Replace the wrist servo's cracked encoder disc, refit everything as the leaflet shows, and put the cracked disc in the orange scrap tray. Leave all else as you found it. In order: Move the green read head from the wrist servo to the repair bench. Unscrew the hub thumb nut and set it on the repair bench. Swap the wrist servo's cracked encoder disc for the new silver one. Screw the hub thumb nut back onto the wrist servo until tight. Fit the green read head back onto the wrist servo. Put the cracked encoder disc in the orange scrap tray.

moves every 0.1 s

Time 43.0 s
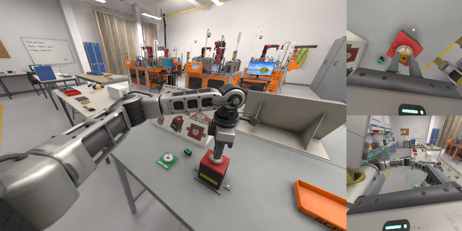C528 R548499263416507554551476582110e610565229 L538578324500600500485500401024e467535325

L499498500500445500500
L499498500500445500500
L499498499500445500500
L499498499500445500500
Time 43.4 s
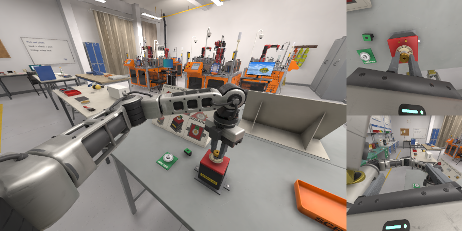C528 R548499263416507554551476582110e610565229 L538578324500600500561500421024e467535325

L499498499500445500500
L499498499500445500500
L499498499500446500500
L499497499500446500500
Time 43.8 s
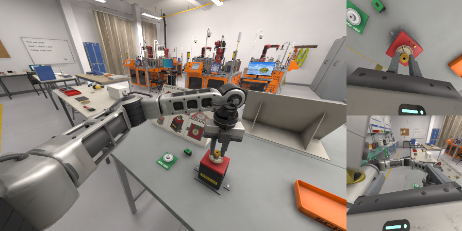C528 R548499263416507554551476582110e610565229 L538578324500600500599500490024e467535325

L500497499500445500500
L500497499500445500500
L500497499500445500500e500496501
L500497499500445500500
